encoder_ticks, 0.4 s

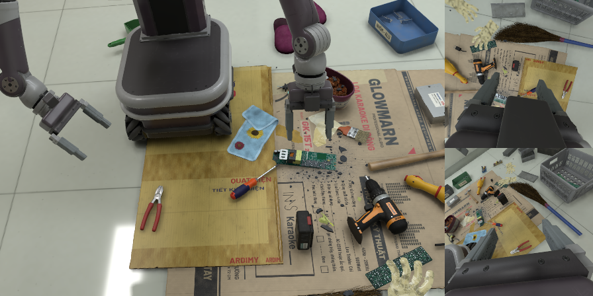R joints 9 59 19 73 76 47 48, 582 -124 478, 29 69 -67, 88 -46 -10, 94. L joints 27 72 -9 74 23 27 -46, 601 404 482, 35 -1 -94, 0 -100 1, 80. Torso joints 338. Camera 1331 279 1335, -63 -7 -77, -1 100 -9
2153,2714,2259,2880,2907,2585,2593,94,2352,2865,1949,2889,2315,2360,1527,80,338

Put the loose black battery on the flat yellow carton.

2154,2710,2250,2891,2905,2586,2594,94,2351,2856,1950,2895,2314,2361,1529,80,300
